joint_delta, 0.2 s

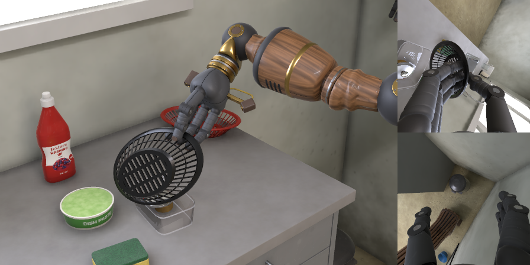R joints 45 11 72 32 -108 66, 694 -251 204, 15 36 -92, 50 -83 -24, 126, tips 0 -75 145, 23 74 147, 0 74 147, -23 74 147. L joints 19 51 77 -7 -97 -82, 461 790 225, -18 80 -57, -37 48 80, 0, tips 0 10 144, 23 -9 146, 0 -6 146, -23 -8 146. Torso joints 917. Camera -279 1297 702, 71 -53 -47, -61 -79 -3

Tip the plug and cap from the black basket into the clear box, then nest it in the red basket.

R500499501500500500500 L504524501542496496500t500482491i500514493m500508496r500514493
